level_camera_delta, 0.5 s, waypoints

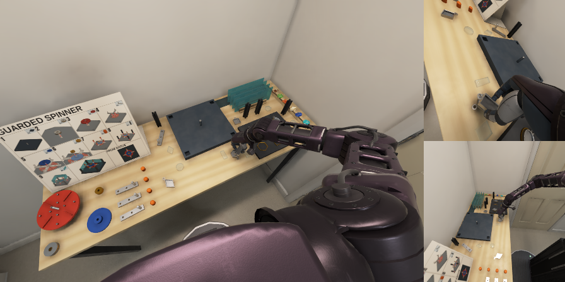R 121 649 359, 17 98 -12, -79 20 57, 10, tips 13 24 104, 13 56 105, 5 38 53, -8 35 47, -18 35 43. Base. Camera 1554, 0 85 53, 100 0 0

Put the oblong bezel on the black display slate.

R560490520500573500490t501514495i502486495m500500500r500500500l501499501
